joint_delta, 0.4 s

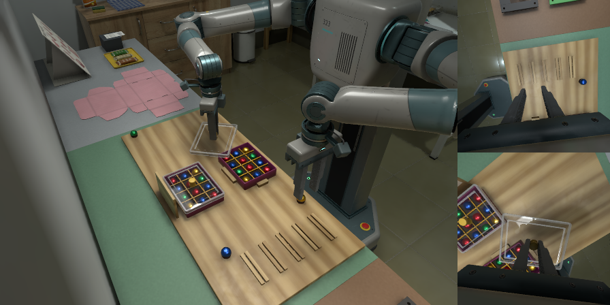R joints 82 34 -89 113 -98 90 -58, 541 -127 105, 0 -1 -100, -68 -73 1, 21. L joints 110 57 -113 121 -84 79 -28, 511 308 182, 0 0 -100, 100 0 0, 41. Torso joints 691. Base. Camera 965 698 791, -39 -66 -64, -85 53 -3

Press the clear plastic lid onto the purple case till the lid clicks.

R503416492507498503387480 B500500500
